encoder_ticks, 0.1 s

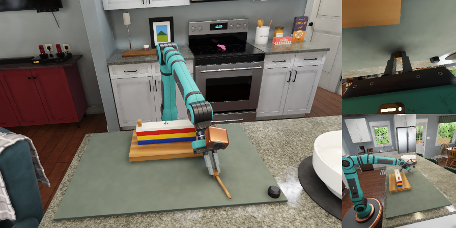R joints -28 2 104 2 34 -3, 720 362 28, 56 33 -77, -51 86 0, 16. Base. Camera 1345 391 610, -84 -25 -48, -25 97 -5
1725,2072,3233,2074,2430,2008,16,0,0,2048

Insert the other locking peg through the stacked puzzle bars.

1724,2071,3227,2070,2440,2007,12,0,0,2048
